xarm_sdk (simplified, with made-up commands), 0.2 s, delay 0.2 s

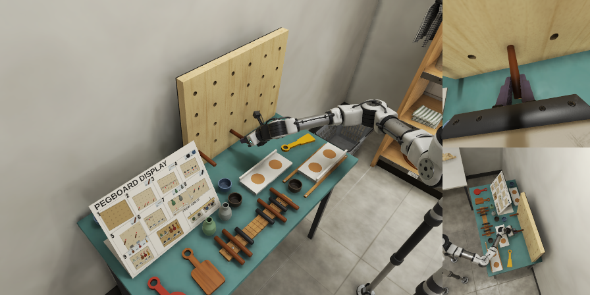R 911 -131 842, 68 -19 -70, -27 -96 0, 17. Base. Camera 503 830 1801, 34 -63 -70, -87 -49 1
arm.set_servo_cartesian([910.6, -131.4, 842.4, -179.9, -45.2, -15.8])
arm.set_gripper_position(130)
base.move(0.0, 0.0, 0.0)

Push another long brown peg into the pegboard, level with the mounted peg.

arm.set_servo_cartesian([921.6, -134.3, 843.2, -179.9, -45.3, -15.8])
arm.set_gripper_position(0)
